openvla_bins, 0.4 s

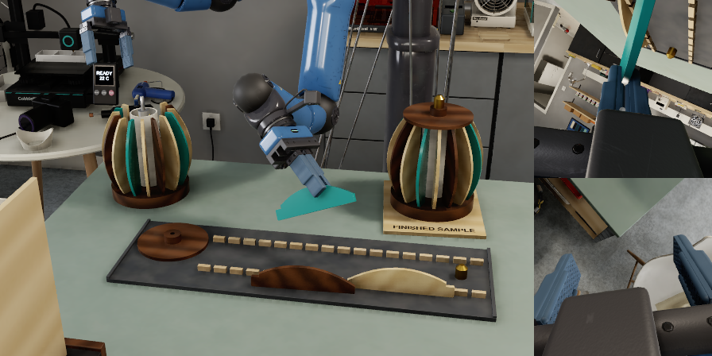R -365 -273 1786, 16 98 -10, -66 4 -75, 94. L 90 16 1324, 52 77 -38, 65 -7 75, 5. Base. Camera 1593, -2 -90 -43

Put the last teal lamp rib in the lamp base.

128 128 128 128 128 128 255 81 95 177 96 162 121 0 128 128 128
